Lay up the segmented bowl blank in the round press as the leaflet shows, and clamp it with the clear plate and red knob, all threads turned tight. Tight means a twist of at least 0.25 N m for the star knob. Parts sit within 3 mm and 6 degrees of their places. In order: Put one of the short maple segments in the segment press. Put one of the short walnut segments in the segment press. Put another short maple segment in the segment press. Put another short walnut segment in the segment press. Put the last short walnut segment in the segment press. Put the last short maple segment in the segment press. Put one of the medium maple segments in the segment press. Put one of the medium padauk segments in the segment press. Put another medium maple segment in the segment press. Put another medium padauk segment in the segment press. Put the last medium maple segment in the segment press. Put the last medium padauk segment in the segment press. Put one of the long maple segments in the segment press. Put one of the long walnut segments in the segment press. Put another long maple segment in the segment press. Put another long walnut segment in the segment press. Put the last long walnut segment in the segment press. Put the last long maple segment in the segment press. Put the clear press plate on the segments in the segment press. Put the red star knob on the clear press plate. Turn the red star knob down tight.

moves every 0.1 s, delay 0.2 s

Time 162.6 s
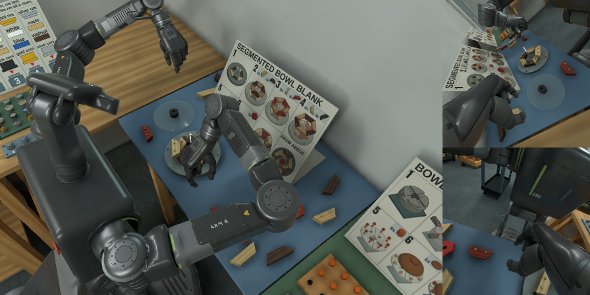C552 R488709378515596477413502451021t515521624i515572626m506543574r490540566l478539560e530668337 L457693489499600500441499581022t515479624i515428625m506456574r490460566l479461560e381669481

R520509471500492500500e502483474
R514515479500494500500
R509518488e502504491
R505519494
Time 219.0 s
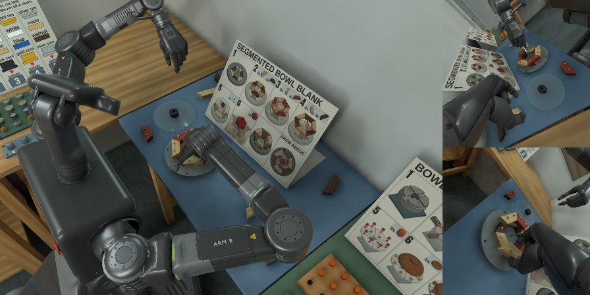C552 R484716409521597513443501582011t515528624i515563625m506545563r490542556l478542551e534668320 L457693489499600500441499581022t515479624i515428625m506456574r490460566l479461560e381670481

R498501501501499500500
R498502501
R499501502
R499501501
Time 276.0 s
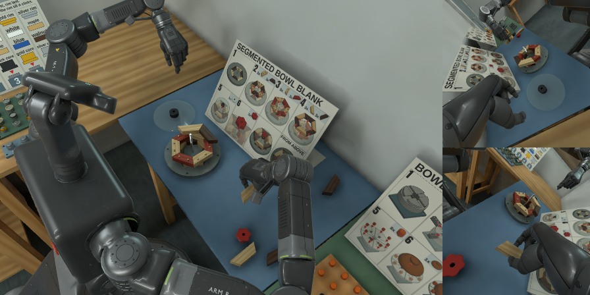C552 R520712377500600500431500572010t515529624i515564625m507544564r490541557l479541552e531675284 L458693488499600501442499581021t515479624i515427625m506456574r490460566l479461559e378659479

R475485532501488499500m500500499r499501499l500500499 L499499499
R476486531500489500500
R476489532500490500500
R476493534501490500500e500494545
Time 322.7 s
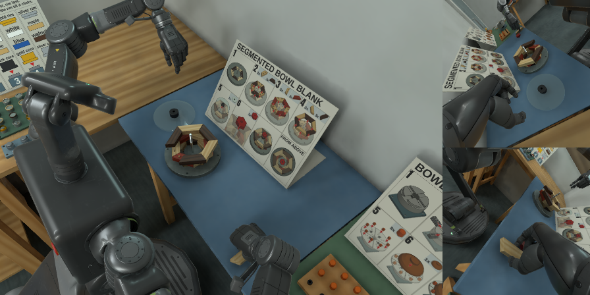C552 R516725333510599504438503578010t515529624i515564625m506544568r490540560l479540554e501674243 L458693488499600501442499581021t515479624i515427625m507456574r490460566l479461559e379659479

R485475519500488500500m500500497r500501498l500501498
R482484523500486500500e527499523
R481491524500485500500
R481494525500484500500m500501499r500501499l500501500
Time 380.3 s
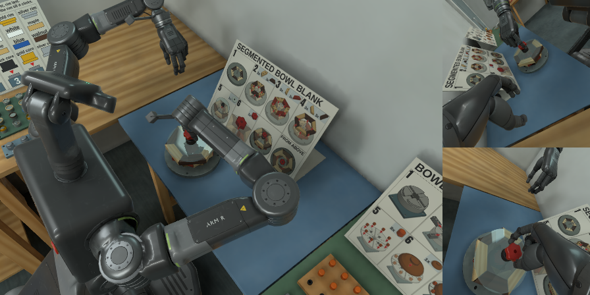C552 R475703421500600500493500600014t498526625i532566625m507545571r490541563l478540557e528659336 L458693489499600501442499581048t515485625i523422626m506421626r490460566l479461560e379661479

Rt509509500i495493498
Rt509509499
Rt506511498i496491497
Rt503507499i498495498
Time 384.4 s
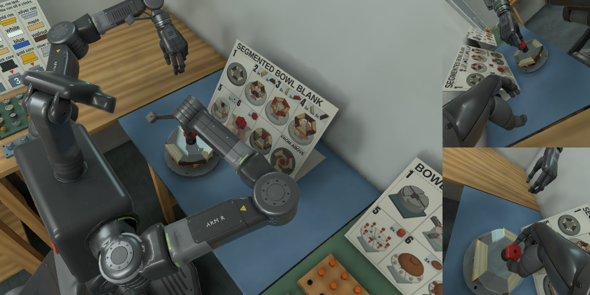C552 R475703421500600500493500600024t515520624i515573625m507545563r490542557l478541552e528659336 L458693489499600501442499581048t515485625i523422626m506421626r490460566l479461560e379661479

Rt482506500i518494500m500499502r500500502
Rt484509500i515492500r500500502l501500502
Rt493510500i507491500
Rt503511500i498490499m500500501r500500501
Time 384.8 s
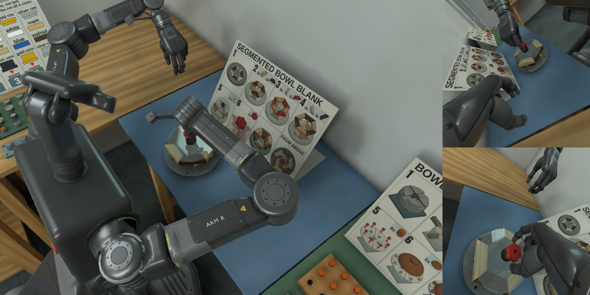C552 R475703421500600500493500600026t502518624i528575625m507545566r490541560l479540554e528659336 L458693489499600501442499581048t515485625i523422626m506421626r490460566l479461560e379661479

Rt508513500i493488498r500500501
Rt510508500
Rt510507500i495493498m500500501
Rt511506500i494493498l500500501
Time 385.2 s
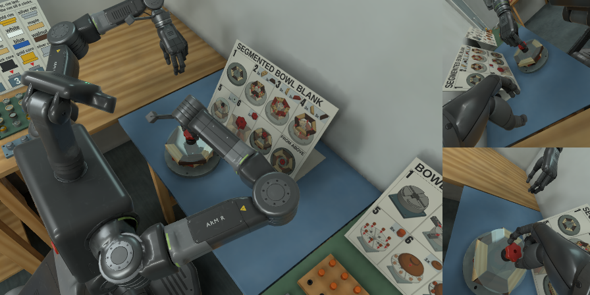C552 R475703421500600500493500600010t496529624i533565625m507544568r490541561l479540555e528659336 L458693489499600501442499581048t515485625i523422626m506421626r490460566l479461560e379661479

Rt512506499i492494497
Rt513506498i491494497r500500501
Rt514507498i490494497
Rt514508498i491492498
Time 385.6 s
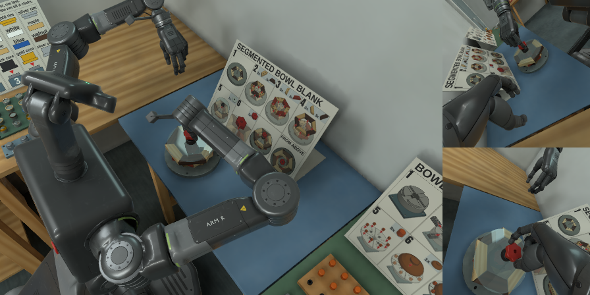C552 R475703421500600500493500600014t500526624i530567625m507544569r490541562l479540556e528659336 L458693489499600501442499581048t515485625i523422626m506421626r490460566l479461560e379661479

Rt514510498i492491498
Ri494490498m500500501
Rt506499500i495501500
Rt504497499i498503500
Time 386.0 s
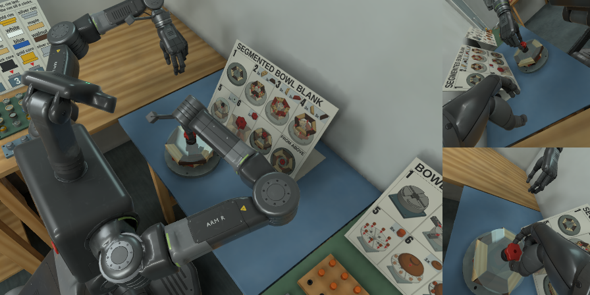C552 R475703421500600500493500600021t509522624i520571625m507544569r490541563l479540556e528659336 L458693489499600501442499581048t515485625i523422626m506421626r490460566l479461560e379661479

R499499499t502495499i499505500
Rt498496500i503504500
Rt489499500i510501500
Rt481504500i517495500
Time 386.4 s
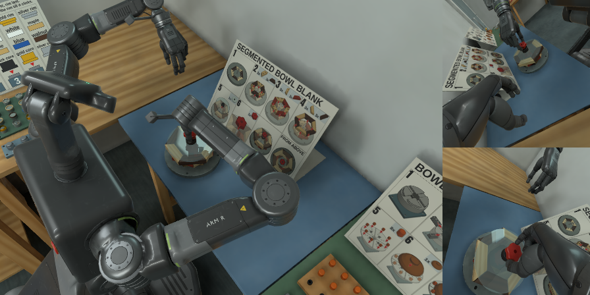C552 R475703421500600500493500600026t517518624i514575625m507544569r490541563l479540556e528659336 L457693489499600501442499581048t515485625i523422626m506421626r490460566l479461560e379661479

Rt480509500i518491500
Rt488510500i512491500
Rt498511500i502491499
Rt507512500i495489498
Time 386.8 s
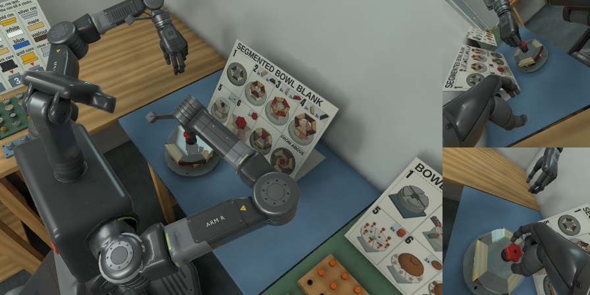C552 R475703421500600500493500600023t498520624i531573625m507544569r490541563l479540556e528659336 L458693489499600501442499581048t515485625i523422626m506421626r490460566l479461560e379661479

Rt509512499i493488497
Rt510508500i494492498
Rt511506500i494493498
Rt512506500i493494498
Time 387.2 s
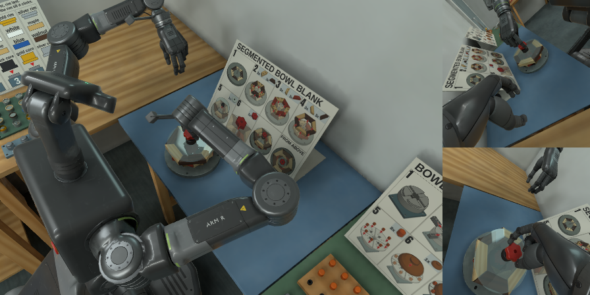C552 R475703421500600500493500600010t496529624i533564625m507544569r490541563l479540556e528659336 L458693489499600501442499581048t515485625i523422626m506421626r490460566l479461560e379661479

Rt513506499i492494498
Rt514507498i491494497
Rt514508498i490493498
Rt514510498i491492498
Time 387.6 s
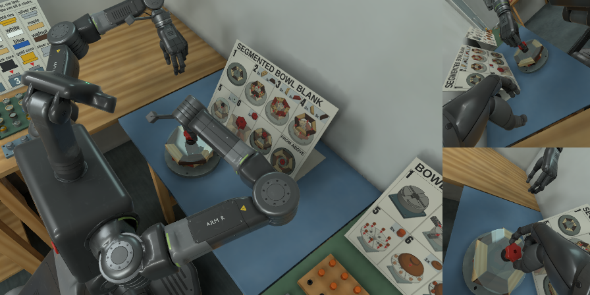C552 R475703421500600500493500600014t500526624i530566625m507544569r490541563l479540556e528659336 L458693489499600501442499581048t515485625i523422626m506421626r490460566l479461560e379661479

Rt513511498i493491498
Rt510512497
Rt504498499i497503500
Rt502495499i498506500
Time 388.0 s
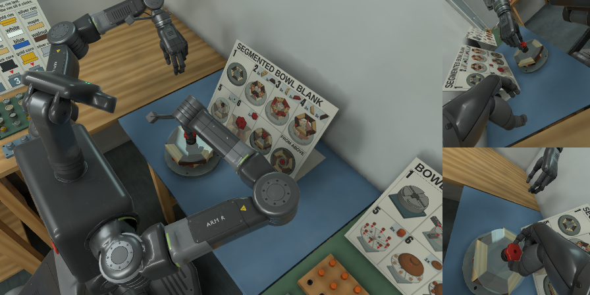C552 R475703421500600500493500600021t513521625i517572625m507544569r490541563l479540556e528659336 L458693489499600501442499581048t515485625i523422626m506421626r490460566l479461560e379661479

Rt500496500i500505500
Rt493498500i507503500
Rt484502500i515498500
Rt480507500i519493500
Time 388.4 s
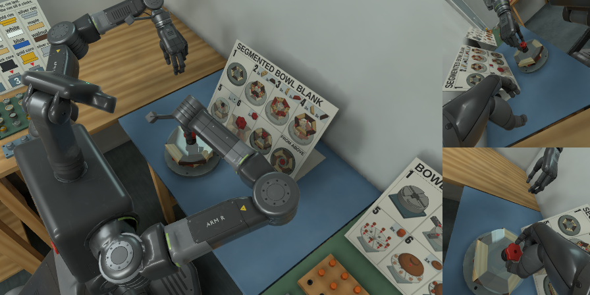C552 R475703421500600500493500600028t516517624i514576625m507544569r490541563l479540556e528659336 L457693489499600501442499581048t515485625i523422626m506421626r490460566l479461560e379661479

Rt485509500i515491500
Rt494510500i506491499
Rt503512500i497489499
Rt508513500i493488498
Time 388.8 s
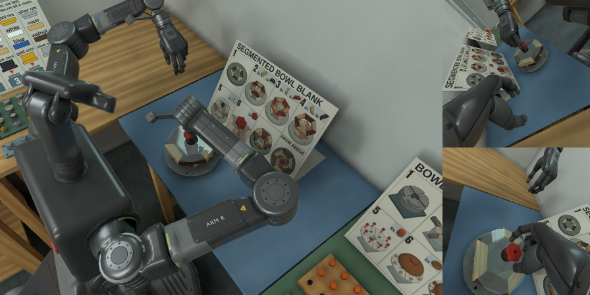C552 R475703421500600500493500600020t496522624i534571625m507544569r490541563l479540556e528659336 L458693489499600501442499581048t515485625i523422626m506421626r490460566l479461560e379661479

Rt510508500i494492498
Rt510507500i494493498
Rt511507500i493494498
Rt512507499i492494498
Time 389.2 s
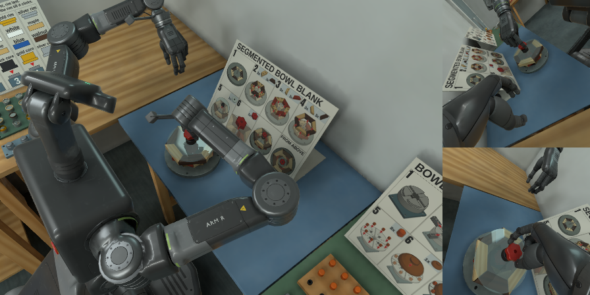C552 R475703421500600500493500600011t496528624i533564625m507544569r490541563l479540556e528659336 L458693489499600501442499581048t515485625i523422626m506421626r490460566l479461560e379661479

Rt513507498i491494497
Rt514508498i491493497
Rt514509497i491492497
Rt513511498i493491498
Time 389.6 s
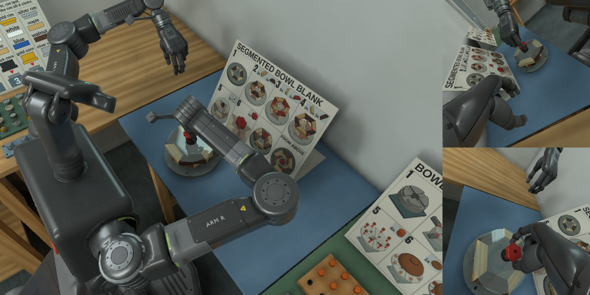C552 R475703421500600500493500600017t502524624i527569625m507544569r490541563l479540556e528659336 L458693489499600501442499581048t515485625i523422626m506421626r490460566l479461560e379661479

Rt511512497i495490498
Rt505499500i496502500
Rt503496499i498504500
Rt501495500i499505500
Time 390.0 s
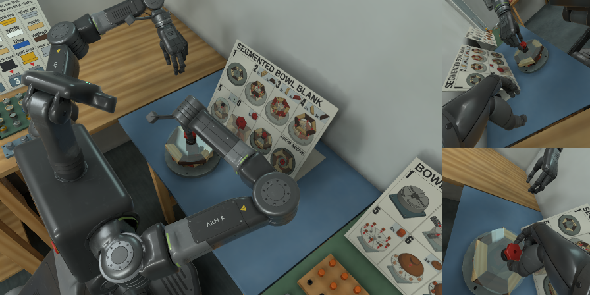C552 R476703421500600500493500600021t514521624i516572625m507544569r490541563l479540556e528659336 L458693489499600501442499581048t515485625i523422626m506421626r490460566l479461560e379661479

Rt496497500i504503500
Rt487500500i512500500
Rt481505500i519495500
Rt481509500i517492500
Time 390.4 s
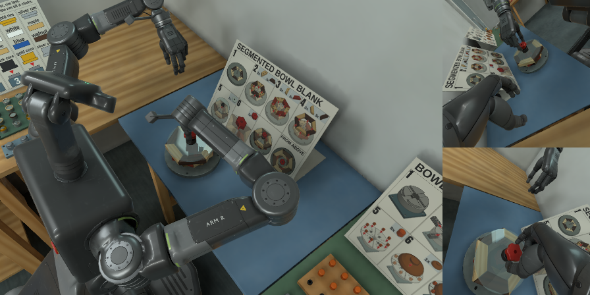C552 R475703421500600500493500600028t517517624i514576625m507544569r490541563l479540556e528659336 L457693489499600501442499581048t515485625i523422626m506421626r490460566l479461560e379661479

Rt490510500i509491500
Rt500511500i500490499
Rt507513500i494488498
Rt509512499i494489497
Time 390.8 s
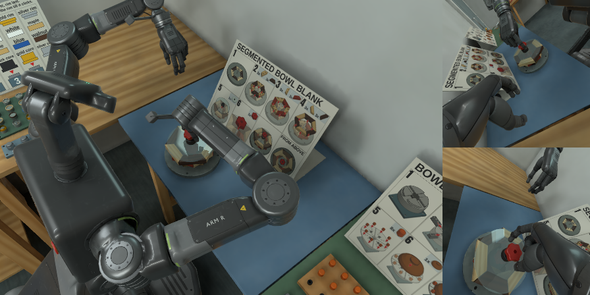C552 R475703421500600500493500600018t494524624i535569625m507544569r490541563l479540556e528659336 L458693489499600501442499581048t515485625i523422626m506421626r490460566l479461560e379661479

Rt510508500i494492498
Rt511506500i494493498
Rt512506499i492494498
Rt513506499i491494498
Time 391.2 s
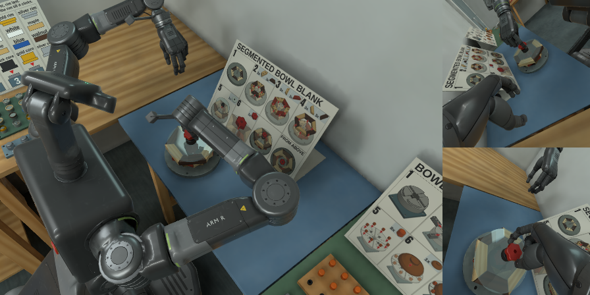C552 R475703421500600500493500600010t496529624i533564625m507544569r490541563l479540556e528659336 L458693489499600501442499581048t515485625i523422626m506421626r490460566l479461560e379661479

Rt514507498i490494497
Rt515509498i491493497
Rt514510498i492491498
Rt513512497i494490498
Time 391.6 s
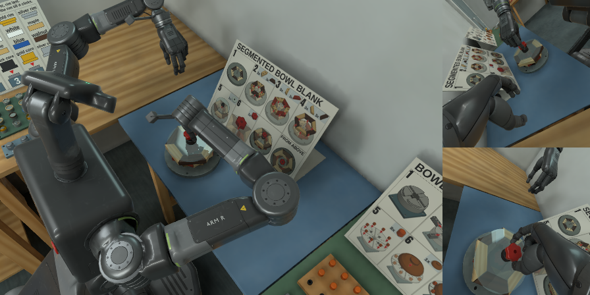C552 R475703421500600500493500600019t503523624i525570625m507544569r490541563l479540556e528659336 L458693489499600501442499581048t515485625i523422626m506421626r490460566l479461560e379661479

hold
Rt504498500i497502500
Rt502495500i499505500
Rt499496500i501505500
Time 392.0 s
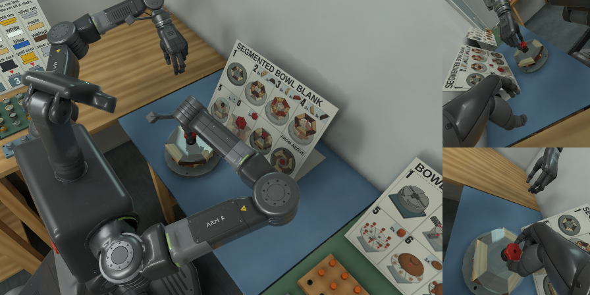C552 R476703421500600500493500600022t515521624i515572625m507544569r490541563l479540556e528659336 L458693489499600501442499581048t515485625i523422626m506421626r490460566l479461560e379661479

Rt491498500i508502500
Rt482503500i516497500
Rt480508500i519492500
Rt486510500i513491500
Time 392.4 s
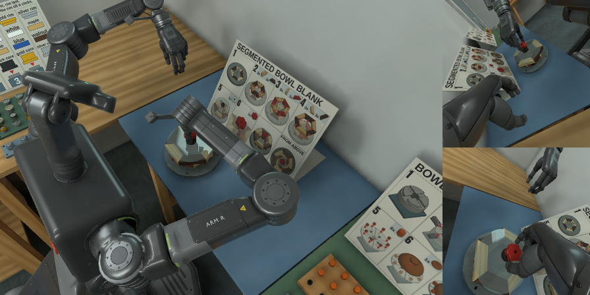C552 R475703421500600500493500600029t514516624i517577625m507544569r490541563l479540556e528659336 L457693489499600501442499581048t515485625i523422626m506421626r490460566l479461560e379661479

Rt497511499i504491499
Rt505512499i496489498
Rt508512499i493488497
Rt510507500i495492498
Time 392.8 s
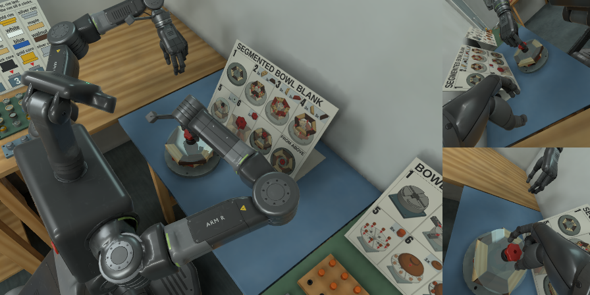C552 R475703421500600500493500600014t494526624i535567625m507544569r490541563l479540556e528659336 L458693489499600501442499581048t515485625i523422626m506421626r490460566l479461560e379661479

Ri494493498
Rt511506500i493494498
Rt513506499i492494498
Rt514507499i491494498
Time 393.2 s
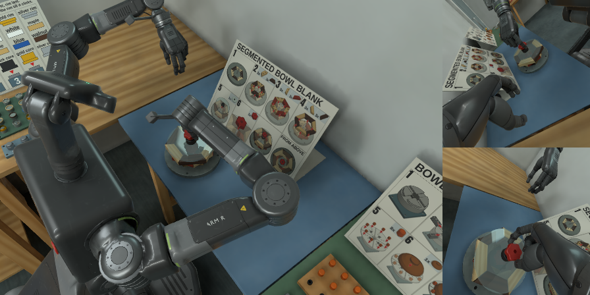C552 R475703421500600500493500600011t497528624i532565625m507544569r490541563l479540556e528659336 L458693489499600501442499581048t515485625i523422626m506421626r490460566l479461560e379661479

Rt515508498i491493498
Rt515509498i491492498
Rt513511497i492491497
R499499498t511512497i495490498
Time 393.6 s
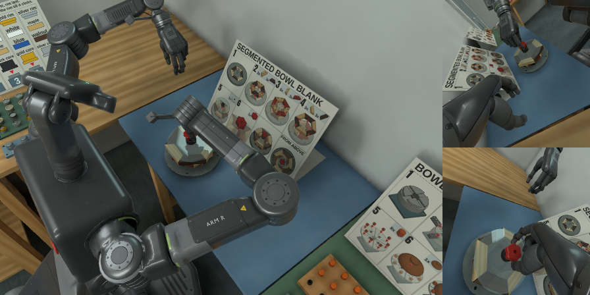C552 R475703421500600500493500600019t505522625i524570625m507544569r490541563l479540556e528659336 L458693489499600501442499581048t515485625i523422626m506421626r490460566l479461560e379661479

Rt505500500i496502500
Rt503496500i499505500
Rt501495500i499505500
Rt494497500i505503500
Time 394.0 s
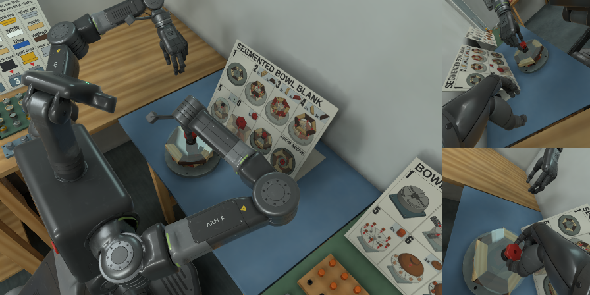C552 R475703421500600500493500600023t516521624i514573625m507544569r490541563l479540556e528659336 L458693489499600501442499581048t515485625i523422626m506421626r490460566l479461560e379661479

Rt486501500i514499500
Rt480506500i519494500
Rt482509500i517491500
Rt492510499i508491499
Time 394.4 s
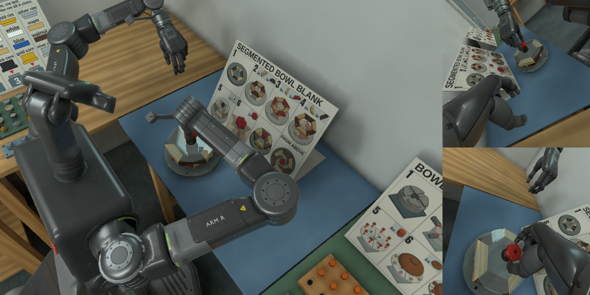C552 R475703421500600500493500600029t510517624i520577625m507544569r490541563l479540556e528659336 L457693489499600501442499581048t515485625i523422626m506421626r490460566l479461560e379661479

Rt502512500i498489499
Rt508513500i493488498
Rt510508500
Rt510507500i494493498
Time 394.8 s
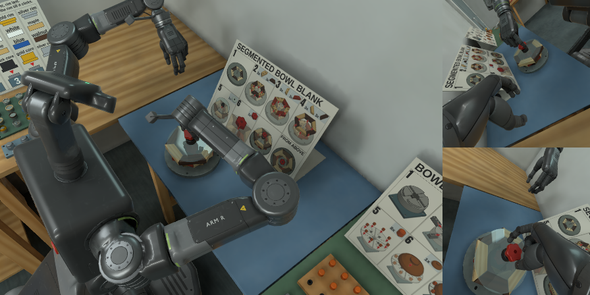C552 R475703421500600500493500600014t494526624i536567625m507544569r490541563l479540556e528659336 L458693489499600501442499581048t515485625i523422626m506421626r490460566l479461560e379661479

Rt511506500i494494498
Rt512506499i493494497
Rt513507498i492494497
Rt514507498i490494498
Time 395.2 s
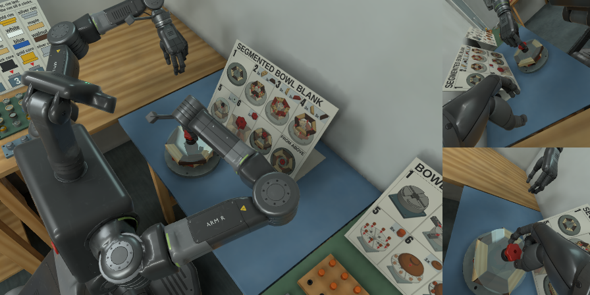C552 R475703421500600500493500600013t498527624i531565625m507544569r490541563l479540556e528659336 L458693489499600501442499581048t515485625i523422626m506421626r490460566l479461560e379661479

Rt514508498i490493498
Rt513510498i491492498
R500499498t511511498
Rt506500500i496502500
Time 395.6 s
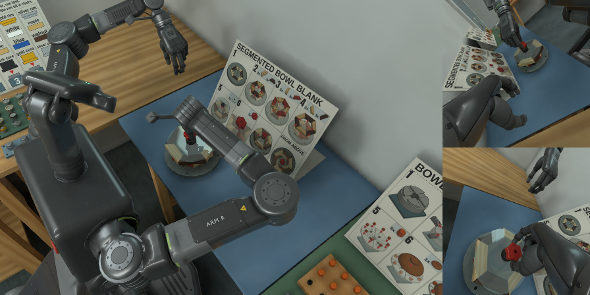C552 R475703421500600500493500600020t508522624i521571625m507544569r490541563l479540556e528659336 L458693489499600501442499581048t515485625i523422626m506421626r490460566l479461560e379661479

Rt504497499i498504500
Rt502495499i498505500
Rt498496500i502504500
Rt489499500i510501500
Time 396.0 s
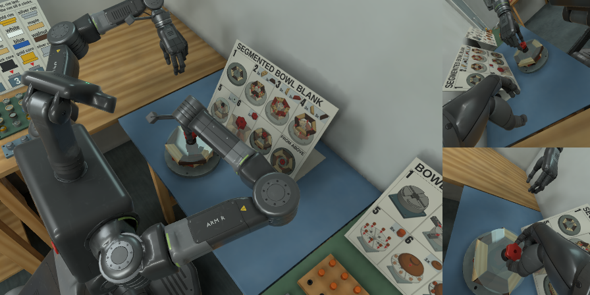C552 R475703421500600500493500600024t516520624i514574625m507544569r490541563l479540556e529659336 L458693489499600501442499581048t515485625i523422626m506421626r490460566l479461560e379661479

Rt482504500i518496500
Rt480509500i519491500
Rt488510500i512491500
Rt498511500i502490499
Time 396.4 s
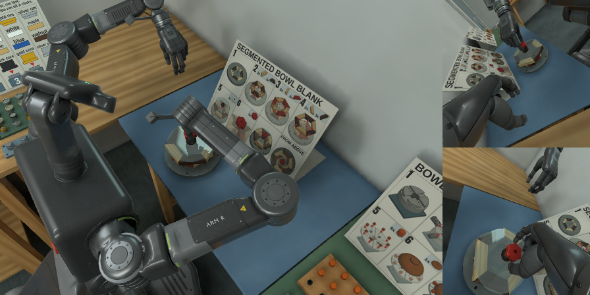C552 R475703421500600500493500600027t506518624i524576625m507544569r490541563l479540556e528659336 L458693489499600501442499581048t515485625i523422626m506421626r490460566l479461560e379661479

Rt507512500i495489498
Rt509512499i493488497
Rt510507500i494492498
Rt510506500i493493498
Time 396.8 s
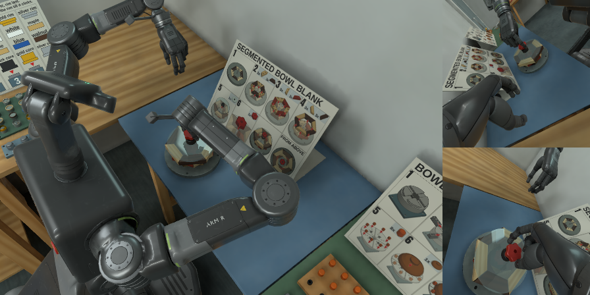C552 R475703421500600500493500600011t496528624i534565625m507544569r490541563l479540556e528659336 L458693489499600501442499581048t515485625i523422626m506421626r490460566l479461560e379661479

Rt511506500i492494498
Rt512506499i491494498
Rt514507498i491494497
Rt514508498i491493498
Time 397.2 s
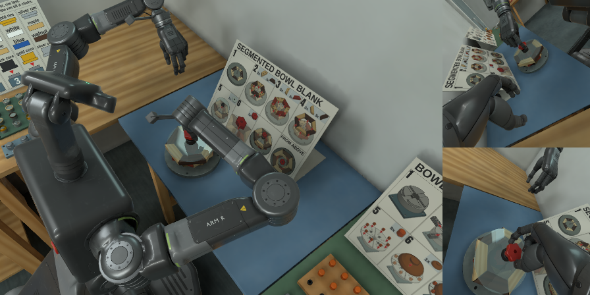C552 R475703421500600500493500600014t499526624i531566625m507544569r490541563l479540556e528659336 L458693489499600501442499581048t515485625i523422626m506421626r490460566l479461560e379661479

Rt513509498i491491498
Rt512511498i493490498
Rt509511497
Rt504498500i498502500
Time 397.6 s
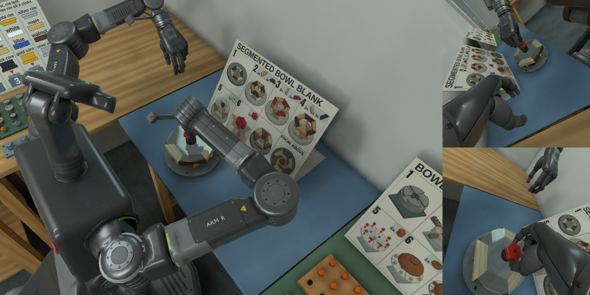C552 R475703421500600500493500600021t510522624i520572625m507544569r490541563l479540556e529659336 L458693489499600501442499581048t515485625i523422626m506421626r490460566l479461560e379661479

Rt502495500i499505500
Rt500495500i500505500
Rt493497500i507503500
Rt484502500i515498500
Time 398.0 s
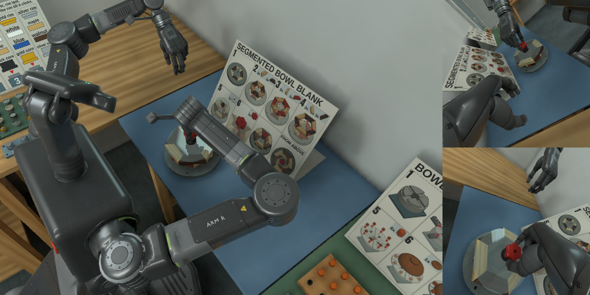C552 R475703421500600500493500600025t516519625i514574625m507544569r490541563l479540556e528659336 L458693489499600501442499581048t515485625i523422626m506421626r490460566l479461560e379661479

Rt480507500i519493500
Rt484510499i514491499
Rt494510499i505491499
Rt503511500i497489499
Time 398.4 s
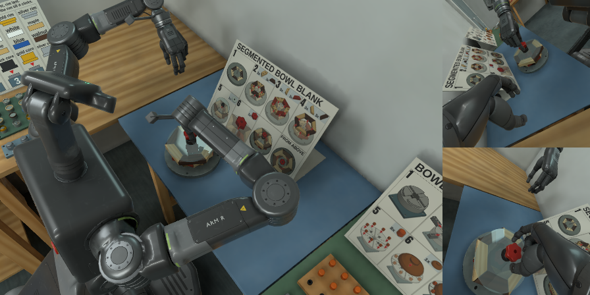C552 R475703421500600500493500600025t501519625i529574626m507544569r490541563l479540556e528659336 L458693489499600501442499581048t515485625i523422626m506421626r490460566l479461560e379661479

Rt508512500i493488498
Rt510508500i494491498
Rt510507500i494492498
Rt511506500i493493498
